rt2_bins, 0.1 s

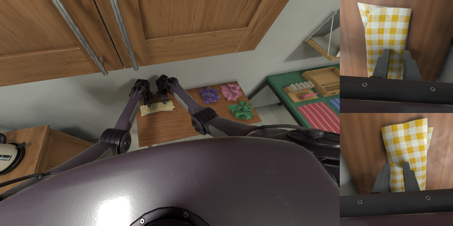R 583 -64 804, 0 0 -100, -100 0 0, 21. L 582 52 804, -1 0 -100, 100 0 -1, 22. Base. Head -12 63. Camera 119 -13 1528, 44 -9 -89, -20 -98 0

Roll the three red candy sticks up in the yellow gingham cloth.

0 128 128 126 128 128 128 207 129 128 126 128 128 128 203 128 128 128 128 128
